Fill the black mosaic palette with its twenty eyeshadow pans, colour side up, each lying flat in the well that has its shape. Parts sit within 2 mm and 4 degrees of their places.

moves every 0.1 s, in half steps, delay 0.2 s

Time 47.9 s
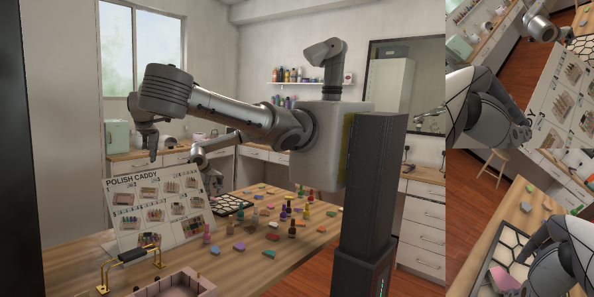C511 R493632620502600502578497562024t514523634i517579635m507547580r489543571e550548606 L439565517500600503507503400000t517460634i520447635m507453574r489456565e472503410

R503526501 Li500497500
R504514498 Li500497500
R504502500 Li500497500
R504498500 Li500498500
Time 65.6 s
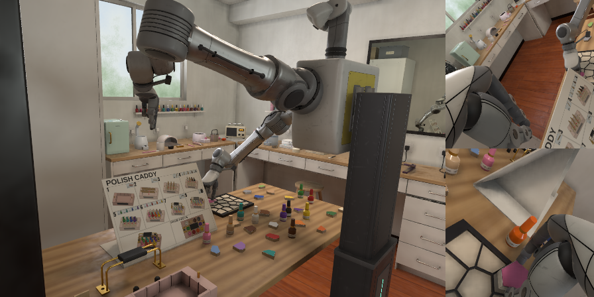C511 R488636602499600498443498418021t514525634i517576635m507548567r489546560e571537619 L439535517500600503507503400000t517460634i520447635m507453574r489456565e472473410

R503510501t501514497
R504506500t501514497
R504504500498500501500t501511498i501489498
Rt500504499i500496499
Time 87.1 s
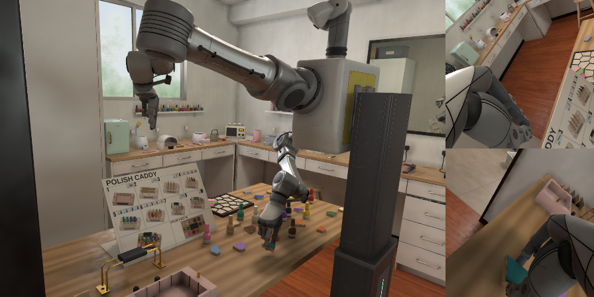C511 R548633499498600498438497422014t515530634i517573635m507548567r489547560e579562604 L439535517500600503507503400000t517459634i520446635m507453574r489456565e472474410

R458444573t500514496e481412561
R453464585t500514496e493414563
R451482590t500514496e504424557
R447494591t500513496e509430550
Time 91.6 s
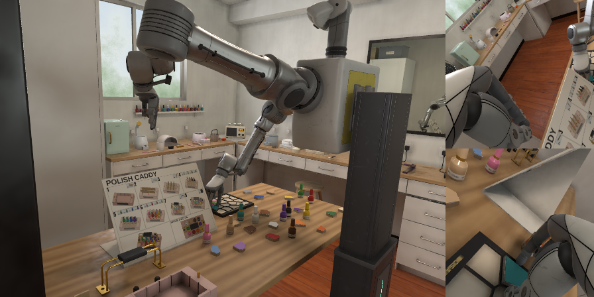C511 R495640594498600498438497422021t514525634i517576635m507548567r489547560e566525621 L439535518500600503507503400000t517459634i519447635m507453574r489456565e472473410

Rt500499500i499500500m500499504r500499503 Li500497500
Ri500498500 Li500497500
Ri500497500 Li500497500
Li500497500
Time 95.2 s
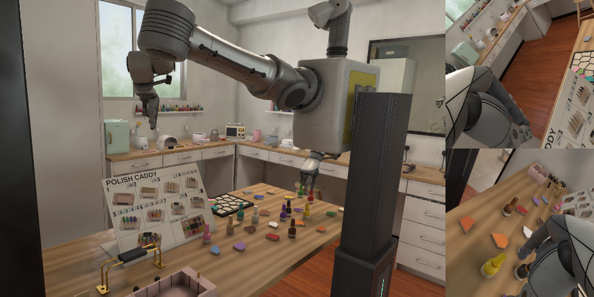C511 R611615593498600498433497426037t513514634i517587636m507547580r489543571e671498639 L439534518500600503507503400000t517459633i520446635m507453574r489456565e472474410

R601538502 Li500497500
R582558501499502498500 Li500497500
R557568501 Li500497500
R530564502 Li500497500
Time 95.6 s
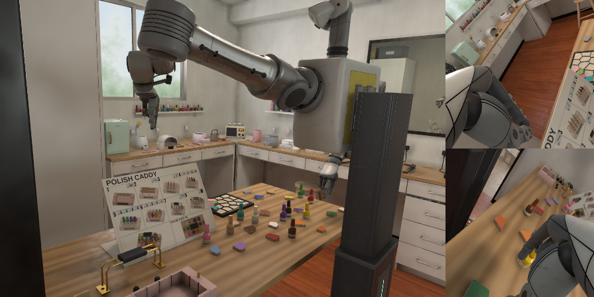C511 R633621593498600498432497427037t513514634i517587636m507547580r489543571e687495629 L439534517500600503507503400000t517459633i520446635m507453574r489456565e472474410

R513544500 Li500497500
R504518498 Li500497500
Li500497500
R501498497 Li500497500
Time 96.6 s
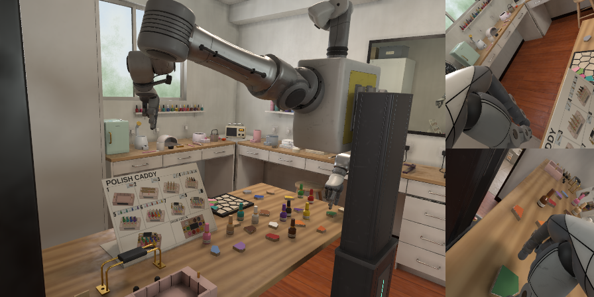C511 R639633593498600498431497427037t513514634i517587636m507547580r489543571e690505626 L439534518500600503507503400000t517459633i520446635m507453574r489456565e472474411

hold
hold
R499510498500502500500
R497522499500504500500
R497532499503504501500
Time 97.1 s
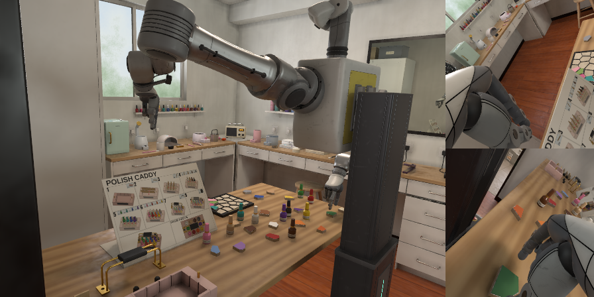C511 R639633593498600498431497427037t513514634i517587636m507547580r489543571e690506626 L439534518500600503507503400000t517459633i520447635m507453574r489456565e472474411

R499536498
R500530500500502500500
R499522498
R502512499 Li500497500
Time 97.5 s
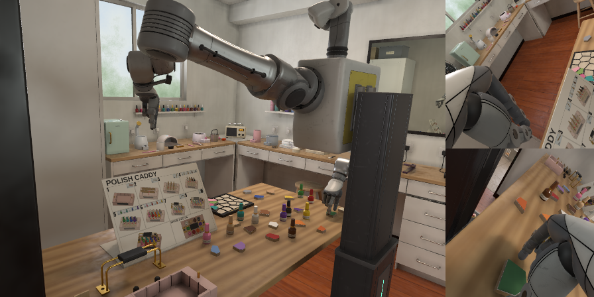C511 R638640593498600498430497429037t513514634i517587636m507547580r489543571e690512625 L439534518500600503507503400000t517459633i520447635m507453574r489456565e472474411

Li500497500
Li500497500
Ri500498500
Rt501504500i500495500
Li499497500
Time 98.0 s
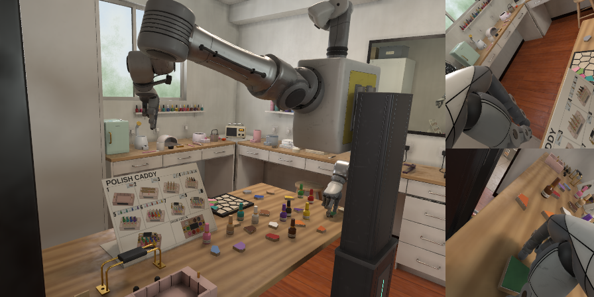C511 R638643593498600498429497429037t513514634i517587636m507547580r489543571e690515625 L439534518500600503507503400000t517459633i520446635m507453574r489456565e472474411

Ri500495500 Li499497500
Rt501503500i500494499 Li500497500
Ri499494499 Li500497500
Rt501503500i500495500 Li500497500
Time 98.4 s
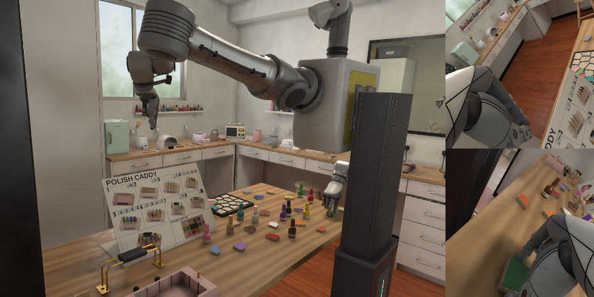C511 R638643593498600498429497429030t513518634i517581636m507547580r489543571e690515625 L439534518500600503507503400000t517459633i519446635m507453574r489456565e472474411

Rt500502500i500498500 Li500497500
Rt500507499i501493499m500500498r500500498 Li500497500
Rt501513498i502488497m500500496r500500497 Li500497500
Rt501514498i502487497r500500497 Li500497500
Rt501515498i501486497m500500497r500500497 Li500497500
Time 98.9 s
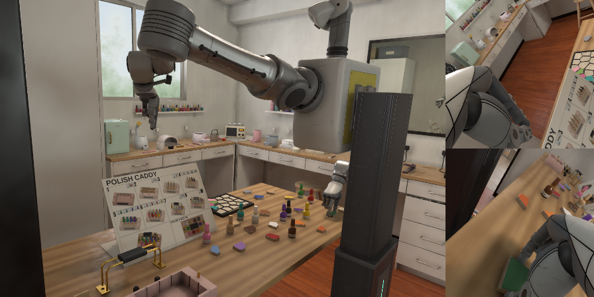C511 R638643593498600498429497429027t513519634i516578635m507547579r489543571e690515625 L439534518500600503507503400000t517459633i520446635m507453574r489456565e472474411

Rt501515498m500500497r500500497 Li500497500
Rt501515497m500500497r500500497 Li500498500
Rt501515497m500500497r500500497
R499496498t501514497m500500497r500501497
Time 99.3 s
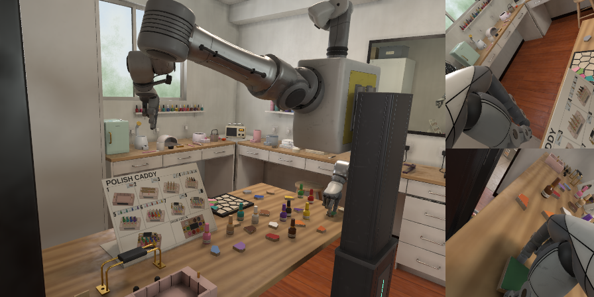C511 R638643593498600498429497429026t514520634i516577635m507547575r489543567e690515625 L439534518500600503507503400000t517459633i520446635m507453574r489456565e472474411

R499476498t500514498m500500497r500501497
R499452498t500514498m500500497 Li500497500
R493430499t500514498m500501497r500501498 Li500497500
R479416500t500514497 Li500497500
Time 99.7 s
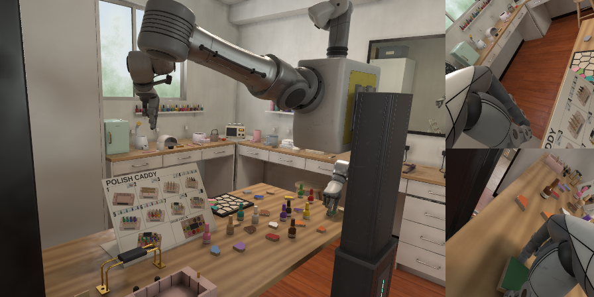C511 R638641593498600498429497429026t514521634i516577635m507547571r489544563e690513625 L439534518500600503507503400000t517459633i520446635m507453574r489456565e472474411

R459416500t500514497m500501499r500501499 Li500497500
R437424502t500514497r500502499 Li500497500
R418444504t500514498 Li500497500
R404464504t500514498 Li500497500
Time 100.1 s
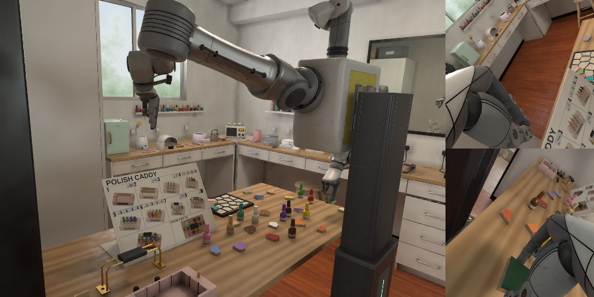C511 R633624594498600499429498429026t514520634i516577635m507548568r489545561e689499627 L439534518500600503507503400000t517459633i520446635m507453574r489456565e472474411

R398482505500502500500t500514498 Li499497500
R396494506t500514497 Li499497500
R397498504t500514497 Li500497500
R396498502t500514497i502486497 Li500498500
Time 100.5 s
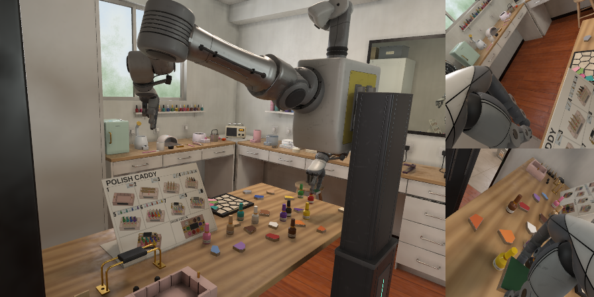C511 R613615596498600499429498430026t514520634i516577635m507549568r489547560e677497635 L439535518500600503507503400000t517459633i520446635m507453574r489456565e472474411

R396498502t499514498
R397498504t499514498
R397496504501502502500t500514498 Li500497500
R397496504t500514497 Li500497500
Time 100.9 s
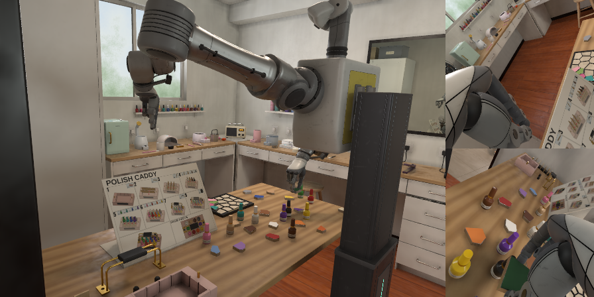C511 R593615597499600498429498430026t514520634i516577635m507549568r489547560e658501644 L439534518500600503507503400000t517459633i520446635m507453574r489456565e472474410

R398498505t500514497 Li500497500
R398498505t499514497 Li500497500
R397498504500502500500t499514498 Li500497500
R397498504t499514498 Li500497500
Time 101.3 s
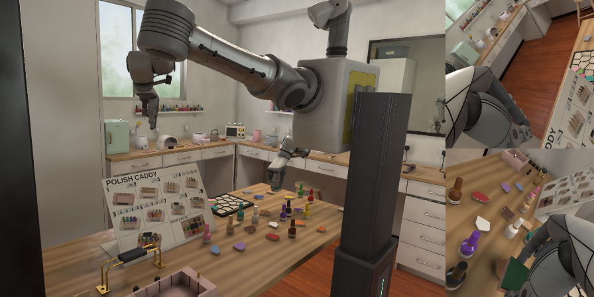C511 R567615599499600499428498430026t514520634i516577635m507549568r489547560e637504648 L439534518500600503507503400000t517459633i520446635m507453574r489456565e472473410

R397500504t499514498 Li500497500
R398506505t499514497 Li500497500
R404520504t499514497 Li500497500
R412536505501502502500t499514497 Li500497500
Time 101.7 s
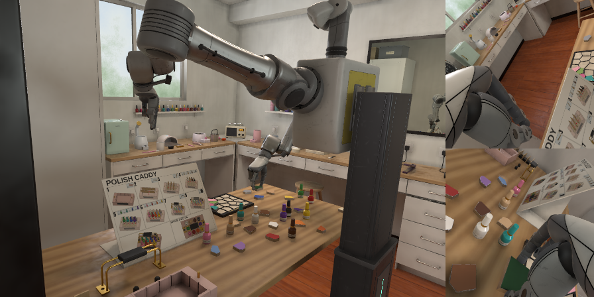C511 R544616601499600498428498431026t514520634i516577635m507549568r489547560e615503648 L439535518500600503507503400000t517459633i520446635m507453574r489456565e472473410

R429556504t499514498 Li500497500
R452570504t499514498 Li500497500
R476568502t499514498 Li500497500
R493554499t499514497 Li500498500
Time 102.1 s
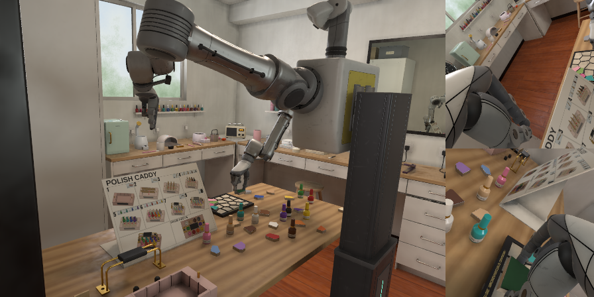C511 R524624603500600498427498431026t514520634i516577635m507549568r489547560e596510643 L438535517500600503507503400000t517459633i520446635m507453574r489456565e472473410

R502530499t499514497
R504508500t499514497
Rt499514497
Rt499514498
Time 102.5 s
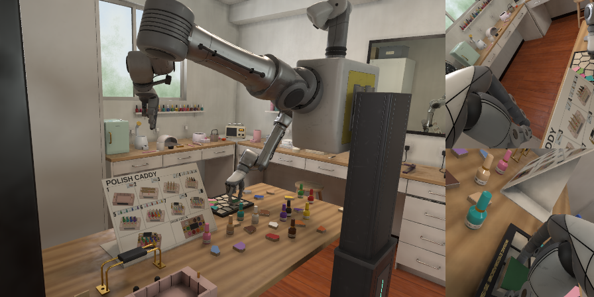C511 R520635603499600498427498431026t514520634i516577635m507549568r489547560e592520639 L439535518500600503507503400000t517459633i520446635m507453574r489456565e472473410

Rt499514498
Rt499514498
R505498502t499514497
Rt499514497
Rt499514497
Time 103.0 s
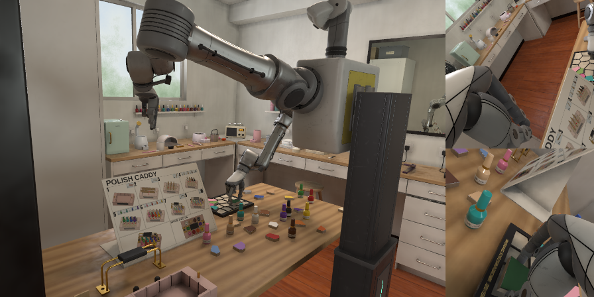C511 R520635603499600499427498432026t514520634i516577635m507549568r489547560e593520639 L438535517500600503507503400000t517459633i520446635m507453574r489456565e472473410

Rt498514497
Rt498514498
Rt498514498
R503500501t498514498
R501504502t498514497 Li500497500
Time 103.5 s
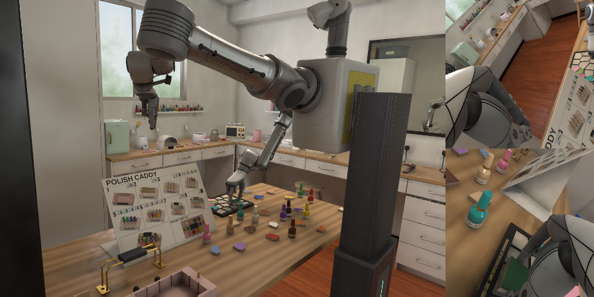C511 R520635603499600499427498432026t514520634i516577635m507549568r489547560e593520639 L439535517500600503507503400000t517459633i520446635m507453574r489456565e472473410

R502508499499502503500t498514497
R502512499t498514497
R503514501t498514497 Li499497500
R502512499t498514497 Li499497500
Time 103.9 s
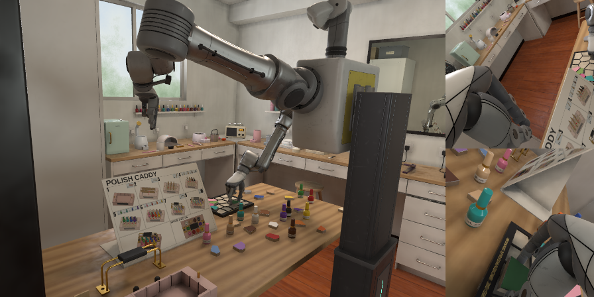C511 R520637603498600498427497432026t514520634i516577635m507549568r489547560e593522639 L438535517500600503507503400000t517459633i520446635m507453574r489456565e472473410

R502508499t498514497 Li500497500
R503504501t498514498 Li500497500
R503502501t499507499i501493499 Li500497500
Rt500500501i500499500 Li500497500
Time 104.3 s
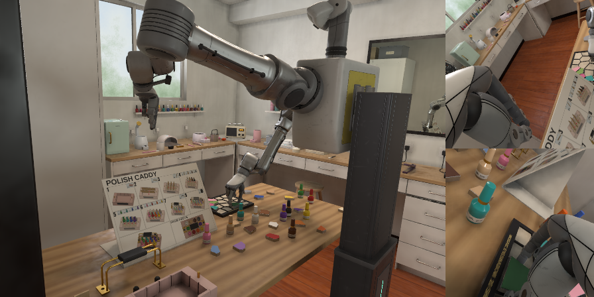C511 R520640603498600498427497432026t514520634i516577635m507549568r489547560e593525638 L438535518500600503507503400000t517459633i520446635m507453574r489456565e472473410

Rt500499500i500501500 Li500497500
Li500497500
Rt500500499i500501500 Li500497500
Rt500499500i500501500 Li500497500
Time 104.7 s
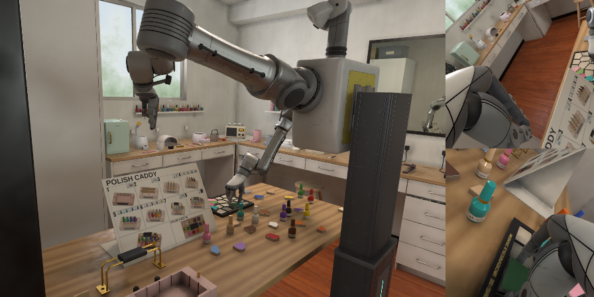C511 R520640603498600498427497432029t513518634i516578635m507549568r489547560e594525638 L439535518500600503507503400000t517459633i520446635m507453574r489456565e472473410

Rt499497500i500503500 Li500497500
Li500497500
Rt500499500i500504500m500499505r500498504 Li500497500
Rt500501500m500499506r500497507 Li500497500
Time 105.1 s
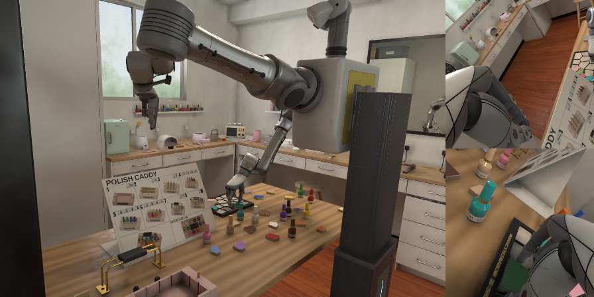C511 R520640603498600498427497432032t513516634i516581635m507549568r489547560e594525638 L439535517500600503507503400000t517459633i520446635m507453574r489456565e472473410

Rm500500506r500497507 Li500497500
Ri500501500m500500506r500499506 Li500498500
Rm500500506r500500504
Rr500500503
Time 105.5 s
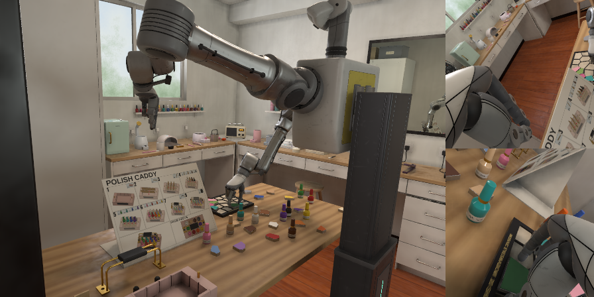C511 R520640603498600498427497432033t513517634i516584635m507548574r489544567e594525638 L439535518500600503507503400000t517459633i520446635m507453574r489456565e472473410

Rm500500502
R503486501
R504464500500498500500
R510440497t500503500i500497500m500500501
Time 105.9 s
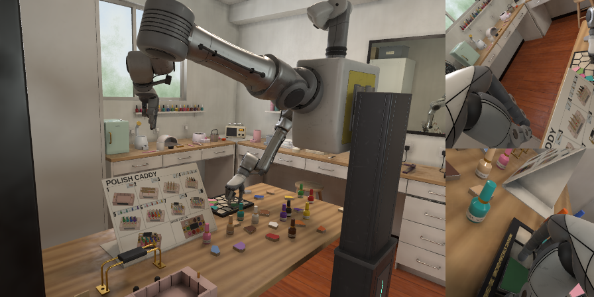C511 R520640603498600498427497432033t513517634i516584635m507547579r489544571e594525638 L439535518500600503507503400000t517459633i520446635m507453574r489456565e472473410

R523420492500496500500t501504500i500496500
R543416488500494500500t501504500i500496500
R566426480499492498500i500497500
R585446472499490498500t500507499i500493499m500500497r500500498
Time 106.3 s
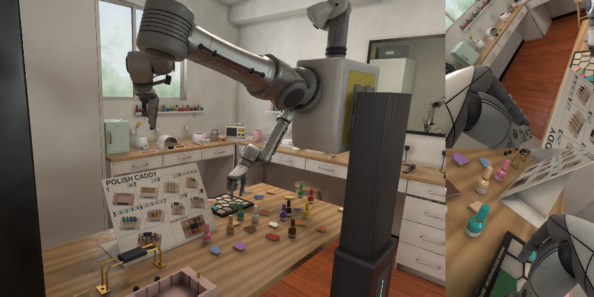C511 R523626602497600499428497431028t514520634i516581635m507547580r489544571e596515642 L438535518500600503507503400000t517459633i520446635m507453574r489456565e472473410

R596468468497490499500t500501500i500499500m500499500r500500501
R604484466497490499500t500503500i500497500r500500501
R609496466499488498500t500497501i500503501m500500502
R607500467499488498500 Li500497500
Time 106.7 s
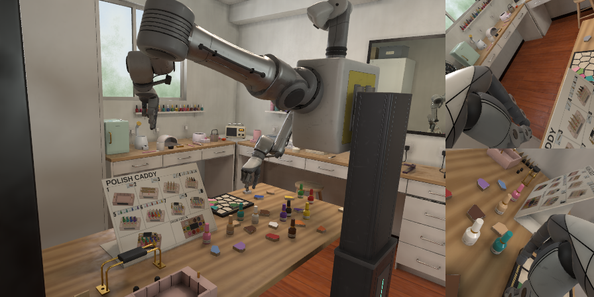C511 R541615596497600498433497426022t514524633i516577635m507547579r489543571e608504647 L439535517500600503507503400000t517459633i520446635m507453574r489456565e472473410

R606502465499488498500 Li500497500
R606500465499486498500
R606500465499486498500 Li499497500
R606502465499486498500 Li499497500
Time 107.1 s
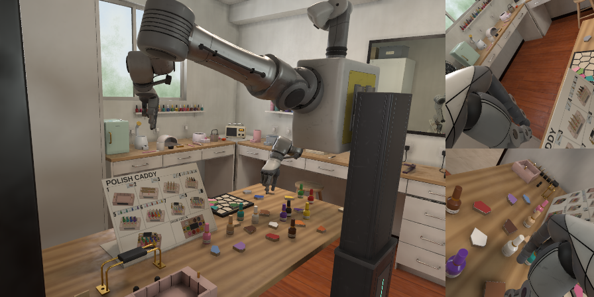C511 R561615589498600499439498421025t514522634i516579636m507547581r489544572e624505649 L439535518500600503507503400000t517459633i520446635m507453574r489456565e472473410

R606502465499486498500 Li500497500
R605500468499486498500 Li500497500
R607500471499486498500 Lt501497499i500497500
R603500489499486498500 Li500497500
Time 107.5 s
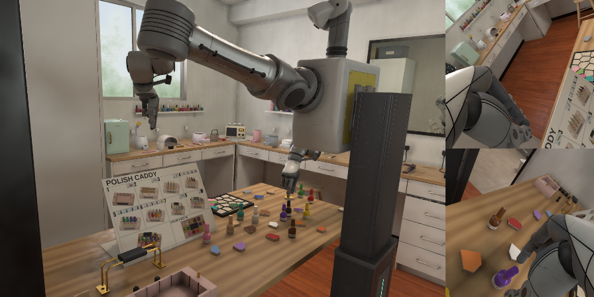C511 R586615579498600498448498415025t514522634i516580636m507547581r489544572e638505648 L439534518500600503507503400000t517459633i520446635m507453574r489456565e472473410

R596502521499486498500 Li500497500
R569502556499486498500 Li500497500
R533502585499486498500 Li500497500
R502502604499486498500e480456504 Li500497500
